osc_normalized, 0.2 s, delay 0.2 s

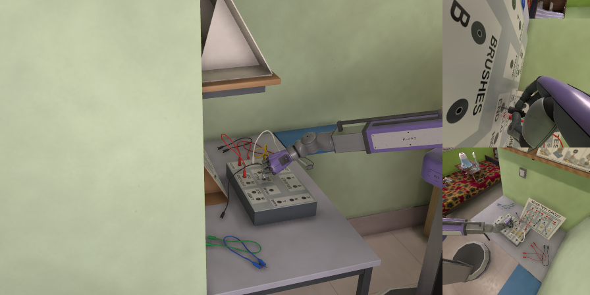R 447 -598 894, 27 -75 -61, 94 33 0, 0, tips 16 38 104, 19 56 104, 7 32 70, -8 29 65, -17 31 56. Base. Camera 1617 687 1928, -53 -71 -47, -80 60 0

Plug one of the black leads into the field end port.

[0.002, 0.000, -0.022, 0.000, 0.000, 0.000, 1.00, 0.000, 0.000, 0.000, 0.000, 0.000, 0.000, 0.000, 0.000, 0.000, 0.000, 0.000, 0.000, 0.000, 0.000, 0.000, 0.000, 0.000, 0.000]
